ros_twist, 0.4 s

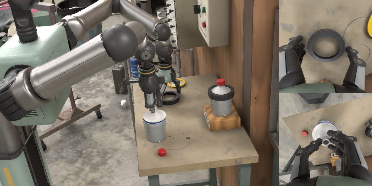R 430 82 145, 2 6 -100, -1 100 6, 18, tips 0 -17 144, 23 14 145, 0 18 147, -23 14 145. L 470 375 20, -1 0 -100, 70 71 0, 118, tips 0 69 145, 23 -67 147, 0 -67 147, -23 -67 146. Base. Camera 577 -1122 868, -14 87 -48, 99 9 -12

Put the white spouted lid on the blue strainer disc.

right_twist: {linear: {x: -0.001, y: 0.001, z: -0.016}, angular: {x: 0.00, y: 0.00, z: 0.00}}
right_gripper: {position: 0.003}
right_thumb: {thumb_x: 0.000, thumb_y: 0.000, thumb_z: 0.000}
right_index: {index_x: 0.000, index_y: 0.000, index_z: 0.000}
right_middle: {middle_x: 0.000, middle_y: 0.000, middle_z: 0.000}
right_ring: {ring_x: 0.000, ring_y: 0.000, ring_z: 0.000}
left_twist: {linear: {x: 0.000, y: 0.000, z: 0.000}, angular: {x: 0.00, y: 0.00, z: 0.00}}
left_gripper: {position: 0.118}
left_thumb: {thumb_x: 0.000, thumb_y: 0.000, thumb_z: 0.000}
left_index: {index_x: 0.000, index_y: 0.000, index_z: 0.000}
left_middle: {middle_x: 0.000, middle_y: 0.000, middle_z: 0.000}
left_ring: {ring_x: 0.000, ring_y: 0.000, ring_z: 0.000}
cmd_vel: {linear: {x: 0.000, y: 0.000}, angular: {z: 0.000}}
